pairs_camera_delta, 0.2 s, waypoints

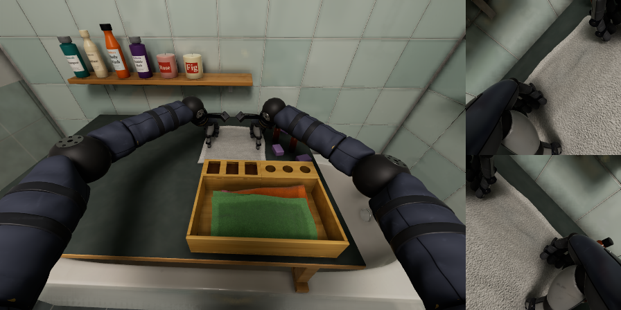R 96 -60 749, 0 74 67, -15 -66 74, 63, tips 15 8 125, 21 86 125, 4 85 125, -13 85 122, -28 88 109. L -88 -67 757, -1 75 67, -25 64 -72, 62, tips 15 -8 124, 21 -85 126, 4 -86 125, -13 -86 122, -28 -88 109. Base. Head 0 40. Camera 460, 0 -76 -64

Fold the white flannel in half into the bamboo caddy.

R: position x=+0 y=+3 z=+3 grip=+1 thumb thumb_x=+1 thumb_y=+0 thumb_z=+0 index index_x=+0 index_y=-1 index_z=+0 middle middle_x=+0 middle_y=+0 middle_z=+0 ring ring_x=+0 ring_y=+0 ring_z=+0 little little_x=+0 little_y=-1 little_z=+0 | L: position x=+0 y=+3 z=+2 grip=+1 thumb thumb_x=+0 thumb_y=+0 thumb_z=+0 index index_x=+0 index_y=+0 index_z=+0 middle middle_x=+0 middle_y=+0 middle_z=+0 ring ring_x=+0 ring_y=+0 ring_z=+0 little little_x=+0 little_y=+1 little_z=+0 | base forward=+0 left=+0 turn_left=+0.0 | head pan=+0.1 tilt=+0.1
